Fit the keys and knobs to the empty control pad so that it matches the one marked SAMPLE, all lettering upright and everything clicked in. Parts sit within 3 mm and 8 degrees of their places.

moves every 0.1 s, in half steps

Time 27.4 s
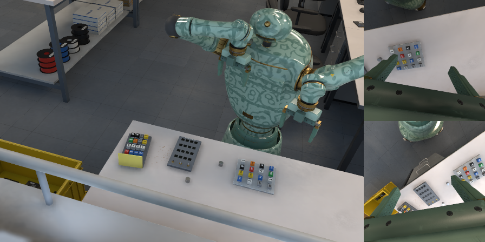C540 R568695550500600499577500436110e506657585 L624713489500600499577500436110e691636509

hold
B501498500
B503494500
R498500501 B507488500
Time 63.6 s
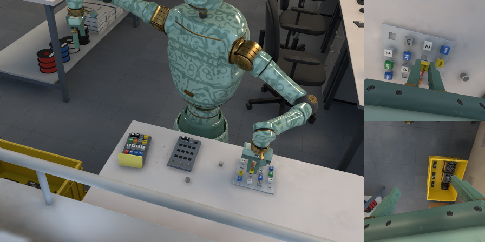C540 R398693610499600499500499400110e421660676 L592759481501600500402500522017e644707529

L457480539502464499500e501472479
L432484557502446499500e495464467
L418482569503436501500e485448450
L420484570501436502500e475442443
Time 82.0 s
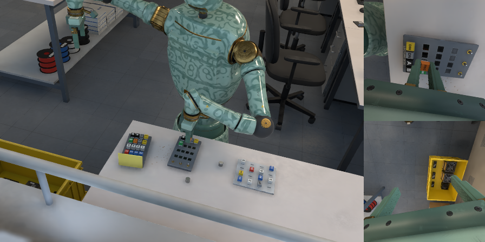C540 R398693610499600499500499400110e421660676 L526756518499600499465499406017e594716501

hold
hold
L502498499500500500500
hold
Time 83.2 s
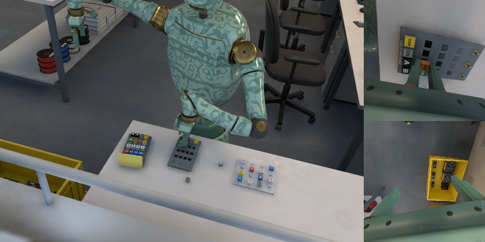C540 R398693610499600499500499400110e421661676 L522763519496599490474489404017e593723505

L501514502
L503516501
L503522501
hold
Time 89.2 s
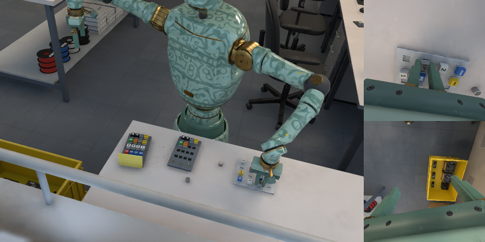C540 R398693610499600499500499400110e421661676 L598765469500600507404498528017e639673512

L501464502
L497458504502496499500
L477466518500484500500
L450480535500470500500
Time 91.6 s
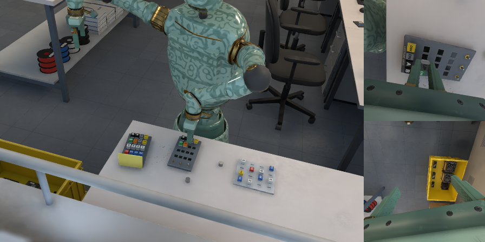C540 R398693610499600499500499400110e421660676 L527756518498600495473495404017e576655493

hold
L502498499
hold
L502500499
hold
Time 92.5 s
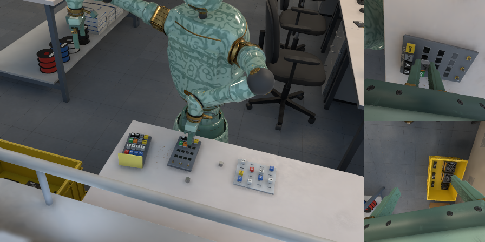C540 R398693610499600499500499400110e421660676 L527759517492600497474495403017e579657492

L500522500
L498518501
L500516500501500502500
L502516499
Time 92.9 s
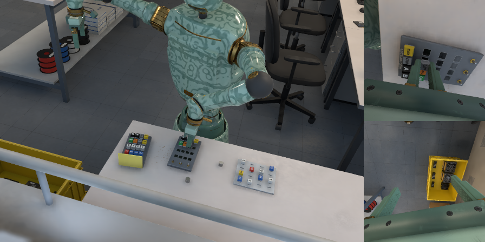C540 R398693611499600499500499400110e421660676 L527762517492600497474495403017e579661491

L504518500
L504524500
L507530501
L507530501
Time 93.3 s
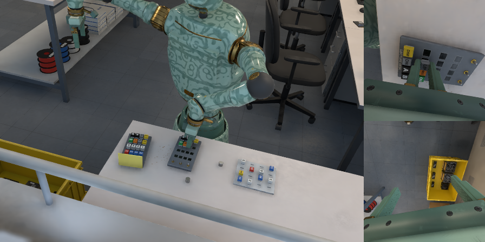C540 R398693611499600499500499400110e421660676 L527764517489599496475493403018e580662491

hold
hold
hold
L503514501
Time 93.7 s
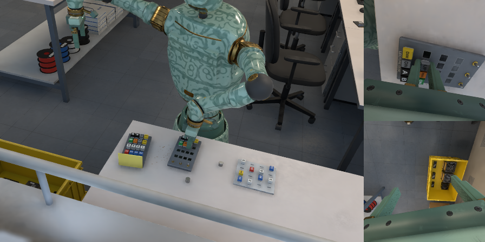C540 R398693611499600499500499400110e421660676 L527765517490599496475494403017e579663491

L500514500
hold
hold
L500506500
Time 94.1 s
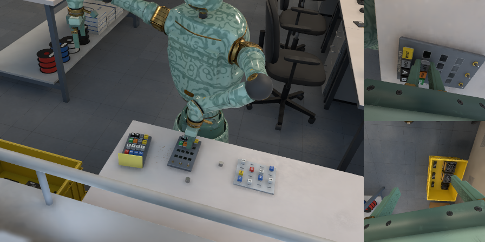C540 R398693611499600499500499400110e421660676 L527765517491600497475495403017e579662491

L500500500
hold
L498500501
hold
hold
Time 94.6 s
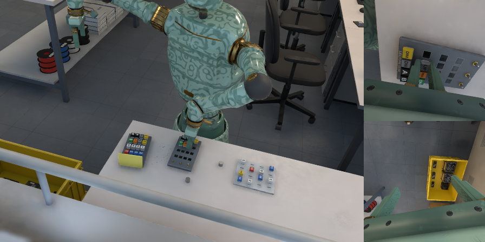C540 R398693611499600499500499400110e421660676 L527765517492600497474495403017e578662491

hold
L498500501500500500510
hold
hold
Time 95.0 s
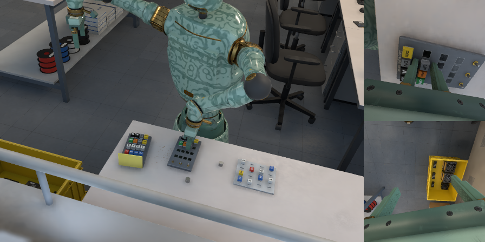C540 R398693611499600499500499400110e421660676 L527765517492600497474495403027e578662491

L501498502
hold
L503492501
L502482499e512492501
L500470500
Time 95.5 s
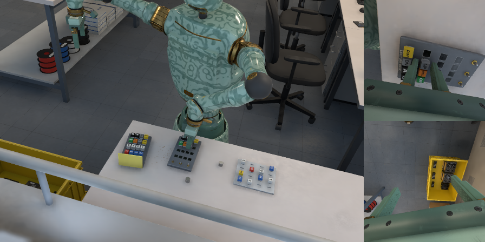C540 R398693610499600499500499400110e421660676 L527763517492600497475495403027e579661491

L500464500500500500489
L504470498501500493500
L505480497502500486500
L504490498503500488500
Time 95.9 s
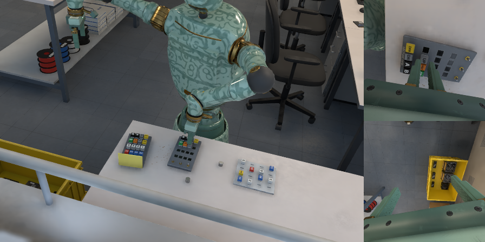C540 R398693611499600499500499400110e421660676 L527757517497600498474497403016e578655492

hold
hold
hold
hold
hold
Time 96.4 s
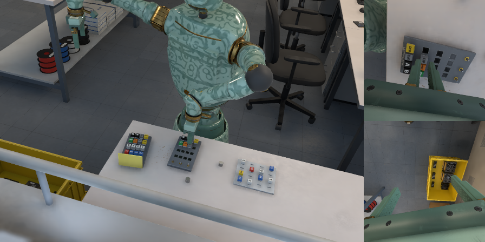C540 R398693610499600499500499400110e421660676 L528756517499600499474498403016e577655493

L501516502500500500492
L498528501
L498528501
L500520500
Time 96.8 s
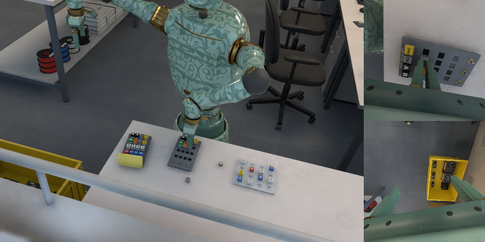C540 R398693610499600499500499400110e421660676 L527761517499600499474499403006e575658492

L503516501
L503518501
L502520499
hold
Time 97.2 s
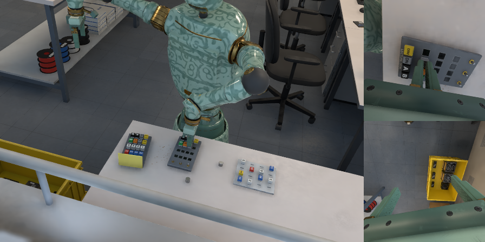C540 R398693611499600499500499400110e421660676 L527761517499600498474498403006e575658492

hold
L503510501e501512497
L503500501e510508497
L503490501e511496499
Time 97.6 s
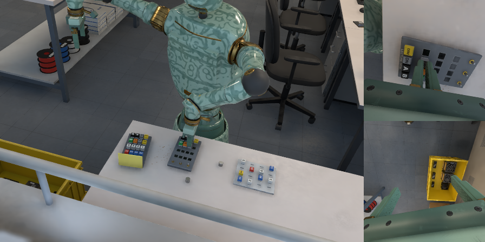C540 R398693610499600499500499400110e421660676 L527761517499600499474499403006e576659492

L505482497498504501520
L526480485500524500500
L551480467503544501500
L577482452503566501500
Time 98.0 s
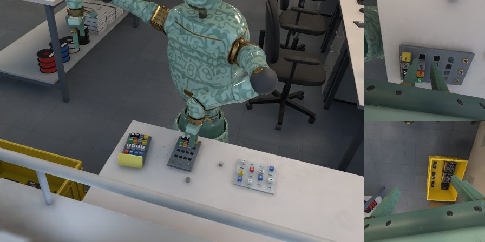C540 R398693611499600499500499400110e421660676 L533758513499600499458499409026e585656492

L594482441501580502500e642514518
Re500500500 L600488436501586502500e652528529
L602494435500590500500e643542544
L599502434500590500500e632556552
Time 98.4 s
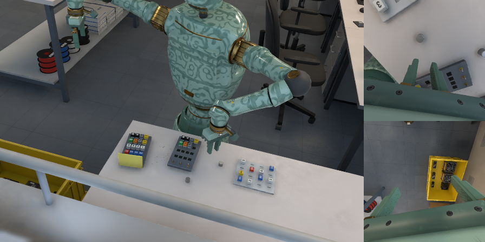C540 R398693611499600499500499400110e421660676 L555755500499600500413499451026e617662498

L597508435500588500500e616566557
L596514436498584501500e594570561
L588518442497576499500e572568556
L567516454497558499500e544552541
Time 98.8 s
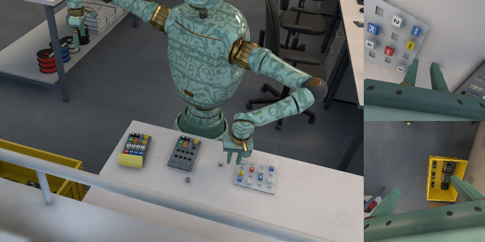C540 R398693611499600499500499400110e421660676 L575758487499600501400499510026e638677511

L543510470499540498500e523532524
L523504484499520498500e510514511
hold
hold
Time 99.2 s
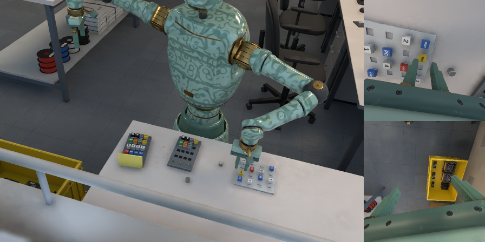C540 R398693610499600499500499400110e421660676 L581759483500600502404500528026e641681515

hold
L505510496499496498500
L509520491500494500500
L508526494
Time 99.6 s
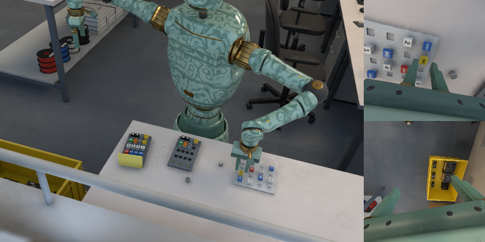C540 R398693611499600499500499400110e421660676 L582762482501600502403500525026e640680514

L504526498
L502520499
L500512500
L500506500
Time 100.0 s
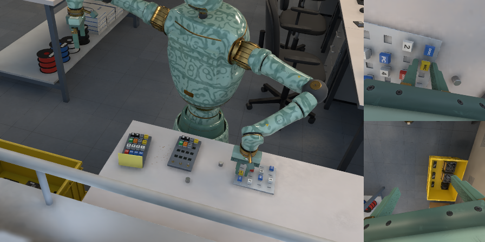C540 R398693610499600499500499400110e421660676 L583766482501600502403500525026e639678512

hold
hold
L501498502498500501473
hold
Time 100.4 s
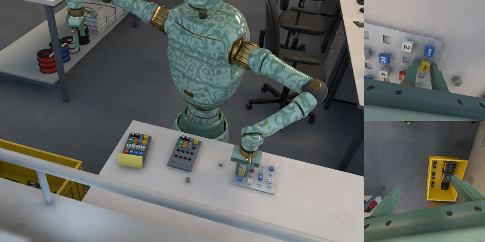C540 R398693610499600499500499400110e421660676 L583766482500600501403500525018e639679512

hold
L500500500
hold
hold
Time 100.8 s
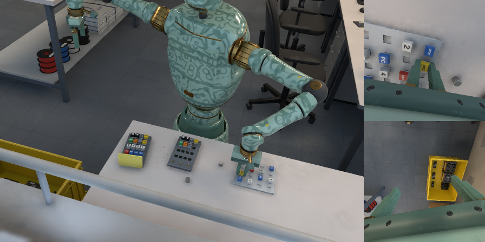C540 R398693610499600499500499400110e421660676 L583766482500600501403500525017e639679512

L500488500
L500476500
L501464502
L497458504502496499500
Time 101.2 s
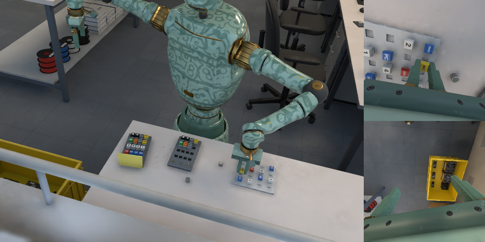C540 R398693610499600499500499400110e421660676 L583763482500600501403500525017e641682515

L476466518501478497500
L453478536501456497500
L431484551500436500500
L415482563500420500500
